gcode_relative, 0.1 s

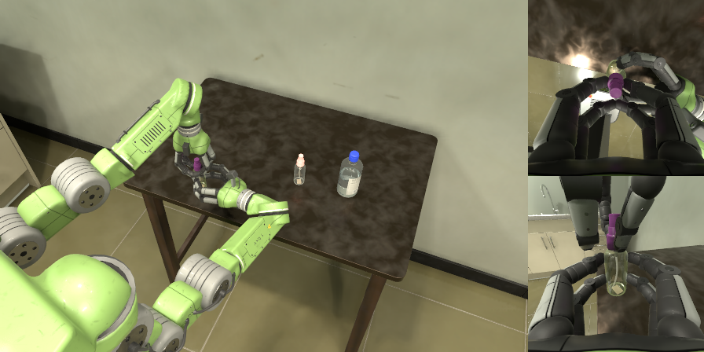R 640 -33 99, 19 98 -5, 98 -19 0, 27, tips 18 -21 146, 18 22 146, -18 22 146, -18 -21 145. L 625 -32 147, -1 0 -100, 21 -98 0, 15, tips 16 15 146, 18 -16 146, -18 -5 142, -18 5 142. Camera -89 -538 1074, 61 26 -74, 39 -92 0

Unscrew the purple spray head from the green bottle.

T1 G91 G1 X0.0 Y0.0 Z0.0 A0.0 B0.0 C0.0 S12.1
T2 G91 G1 X0.1 Y-0.6 Z0.5 A0.0 B0.0 C3.9 S0.3
